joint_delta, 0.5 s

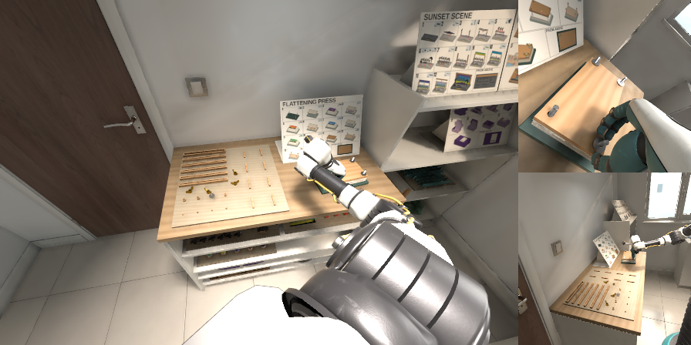R joints -1 51 81 16 -95 109, 298 -650 67, 0 1 -100, -42 -91 -1, 25, tips 14 27 125, 23 67 125, 6 66 125, -10 43 56, -22 42 51. Torso joints 424. Base. Head -40 46. Camera 54 -58 707, 53 -44 -72, -64 -77 0

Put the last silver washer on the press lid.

R490522525524484510506t501497500i500502500m500504500r500498508l500498507 B500500500
